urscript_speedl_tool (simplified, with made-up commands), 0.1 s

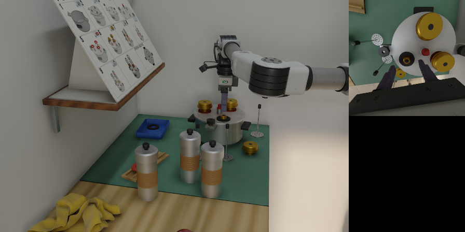R 180 470 1241, 0 100 1, 16 -1 99, 60. Base. Camera 633, 0 38 92, 100 1 0

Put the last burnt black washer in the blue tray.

speedl(in_tool([-0.001, 0.003, 0.102, 0.00, 0.00, 0.00]), a=5)
rq_move(115)
set_base([0.000, 0.000, 0.00])
